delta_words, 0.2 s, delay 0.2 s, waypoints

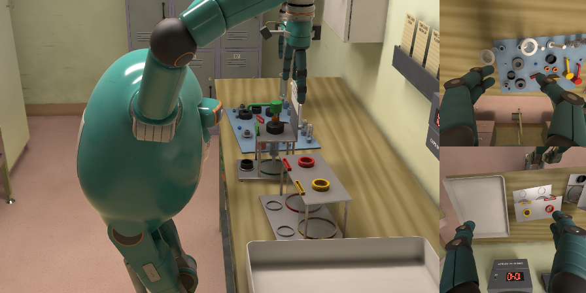R 167 419 1192, 0 100 0, -4 0 100, 126, tips 0 -75 146, 12 74 147, -12 74 147. L 249 635 2115, 1 100 -1, 2 -1 -100, 70, tips 0 49 146, 12 -39 147, -12 -39 147. Base. Camera 868, 0 43 90, 100 0 0

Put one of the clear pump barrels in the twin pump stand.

R up 1 tipaway 0 L right 8 down 51 away 62 ccw 1 close 15t500489500i500504500m500504500 B500500500
